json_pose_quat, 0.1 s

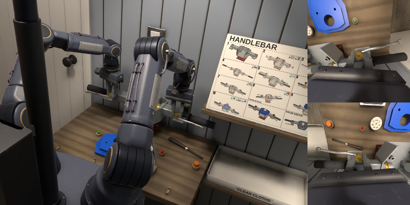R 585 -168 174, 0 0 -100, -12 99 0, 22. L 589 163 173, 0 -1 -100, 27 96 -1, 23. Base. Camera -472 -458 850, 81 31 -50, 40 -91 9
{"right": {"position": [0.585, -0.168, 0.174], "rotation": [0.001, 0.060, -0.998, -0.002], "gripper": 0.022}, "left": {"position": [0.589, 0.163, 0.173], "rotation": [0.003, 0.134, 0.991, -0.003], "gripper": 0.023}, "base": [0.000, 0.000, 0.000]}

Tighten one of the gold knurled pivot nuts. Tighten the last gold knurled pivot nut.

{"right": {"rotation": [0.001, 0.056, -0.998, -0.002], "gripper": 0.000}, "left": {"position": [0.588, 0.164, 0.172], "rotation": [0.000, 0.171, 0.985, 0.000], "gripper": 0.000}}
